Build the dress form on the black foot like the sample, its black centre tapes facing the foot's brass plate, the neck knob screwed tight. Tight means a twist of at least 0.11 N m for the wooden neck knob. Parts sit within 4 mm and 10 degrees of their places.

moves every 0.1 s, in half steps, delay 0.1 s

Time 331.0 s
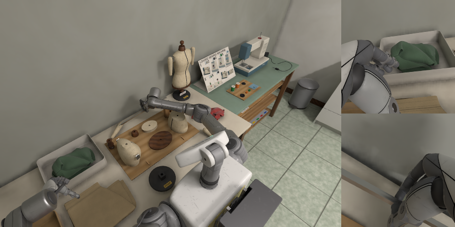C543 R441747525490599491433500574000t518541622i519562623m507549568r489547561e543711474 L379703350523591535583500444104t509510633i525388635m506387635r489387631e426645240

R502452496487500516500t500508497
R504456497488500514500t500508497
R504460497489500512500t500508497
R505468498492500510500t500508497
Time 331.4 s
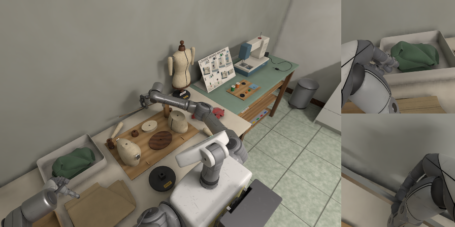C543 R440739524481597484433500574000t518541622i519562623m507549568r489547560e545710475 L379703350523591535583500444104t509510633i525388635m506387635r489387631e426645240

R503480499494500506500t500508497
Rt500508497
Rt500508497
Rt500508497
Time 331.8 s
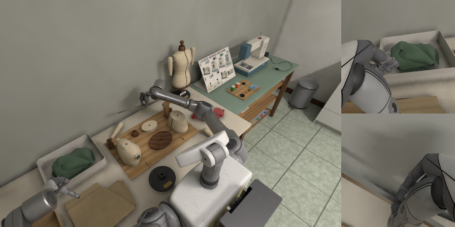C543 R440735524477595479433500574000t518541622i519562623m507549568r489547560e546709476 L379703350523591535583500444104t509510633i525388635m506387635r489387631e426645240

R503492499t500508497
R504474497t500508497
R504450497t500508497
R504428497t500508497i502492496
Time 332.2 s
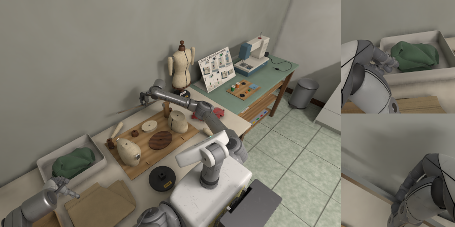C543 R440734524477595479433500574000t518541622i519562623m507549568r489547560e546708476 L379703350523591535583500444104t509510633i525388635m506387635r489387631e426645240

R502418496t500508497
R497414485496498503500t500508497e485452503
R492414468493496505500t500508497e487456502
R485420448489494508500t500508497e489468499
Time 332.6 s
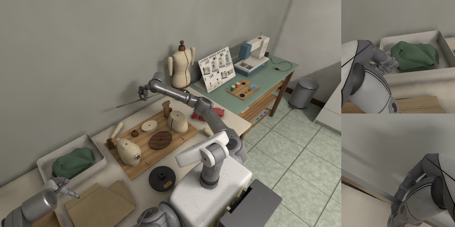C543 R439718523476595479433500574000t518541622i520562623m507549568r489547560e544700477 L379703350523591535583500444104t509510633i525388635m506387635r489387631e426645240

R481426435487494511500t500508497e487480499
R478430428484494512500t500508497e488482498
R476432427484494512500t500508497
R475430425484492512500t500508497
